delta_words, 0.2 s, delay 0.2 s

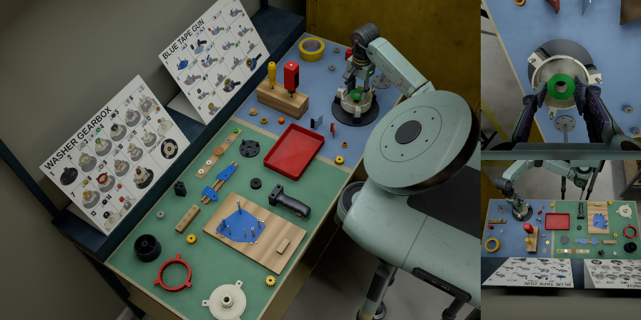R 301 1249 1199, 0 100 -1, -68 1 73, 48. Base. Camera 1343, -8 80 59, 100 10 0

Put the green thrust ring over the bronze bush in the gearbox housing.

R right 1 down 15 away 2 tipaway 0 close 10
